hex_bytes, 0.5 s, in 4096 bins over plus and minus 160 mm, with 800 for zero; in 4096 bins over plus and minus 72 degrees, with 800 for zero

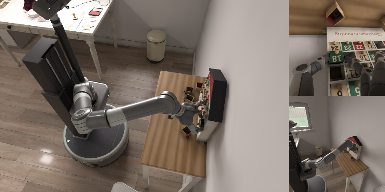R 291 880 459, 72 70 1, 13 -15 98, 48, tips 0 -37 176, 30 113 166, 0 34 179, -30 113 166. Base. Camera 1050, 0 81 58, 100 1 0

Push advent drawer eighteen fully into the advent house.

8477FF7A78098347B0AAB800800800800882798800813800800891797800800800
